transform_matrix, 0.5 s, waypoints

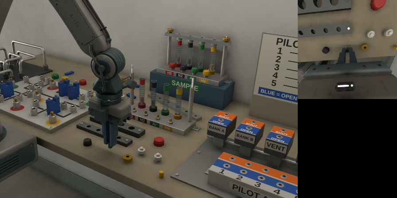R 254 -333 891, 0 0 -100, 0 -100 0, 11. Base. Camera -357 -849 1369, 77 49 -40, 55 -83 3
matrix: 1.000 0.004 0.002 0.254 0.004 -1.000 0.002 -0.333 0.002 -0.002 -1.000 0.891; gripper: 0.011
base: 0.000 0.000 0.000

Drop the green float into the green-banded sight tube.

matrix: 1.000 0.003 0.002 0.420 0.003 -1.000 0.002 -0.344 0.002 -0.002 -1.000 0.985; gripper: 0.008
